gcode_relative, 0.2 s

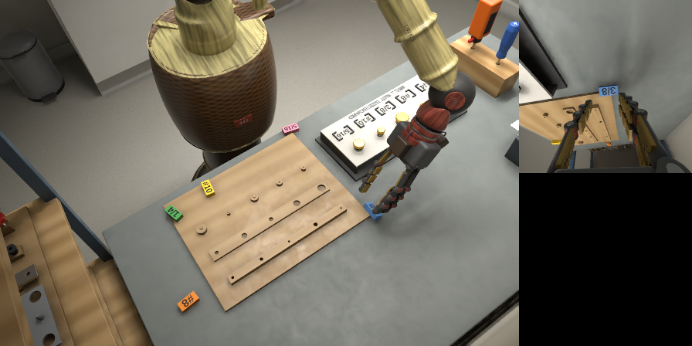R 654 138 62, 4 -52 -85, 100 -1 5, 55. Base. Camera 1026 -256 891, -55 19 -81, 45 89 -9

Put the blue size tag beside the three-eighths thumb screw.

G91 G1 X2.8 Y-0.4 Z-5.1 A-0.7 B0.3 C0.8 S54.6
